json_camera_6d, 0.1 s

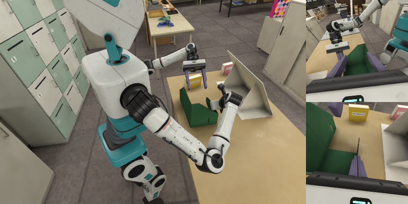R 369 34 977, 3 17 99, 99 -16 0, 1. L 252 -86 917, 5 94 -34, -99 8 8, 81. Base. Camera 776, -11 -75 -65
{"right": {"position": [0.369, 0.034, 0.977], "rotation": [-0.155, -0.973, 0.171, 0.987, -0.158, -0.004], "gripper": 0.001}, "left": {"position": [0.252, -0.086, 0.917], "rotation": [-0.104, -0.330, -0.938, -0.993, 0.083, 0.081], "gripper": 0.081}, "base": [0.000, 0.000, 0.000]}

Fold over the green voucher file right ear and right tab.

{"right": {"position": [0.363, 0.027, 0.987], "rotation": [-0.280, -0.947, 0.160, 0.957, -0.263, 0.120], "gripper": 0.000}, "left": {"position": [0.269, -0.091, 0.957], "rotation": [-0.054, -0.267, -0.962, -0.989, 0.150, 0.014], "gripper": 0.091}, "base": [0.000, 0.000, 0.000]}
